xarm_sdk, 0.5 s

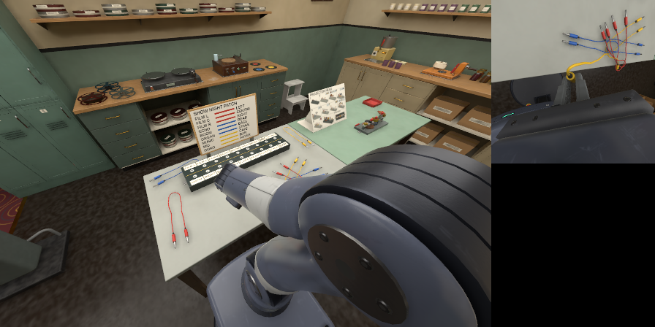R 301 -84 231, 19 -39 -90, 22 -88 43, 13. Base. Head -31 45. Camera 9 111 762, 60 -37 -71, -52 -85 0
arm.set_servo_cartesian([301.3, -83.9, 230.9, 154.7, -4.8, 16.5])
arm.set_gripper_position(97)
base.move(0.0, 0.0, 0.0)
head.move(-31.4, 45.1)

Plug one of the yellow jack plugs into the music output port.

arm.set_servo_cartesian([300.0, -142.1, 275.7, 154.2, -11.7, 5.3])
arm.set_gripper_position(3)
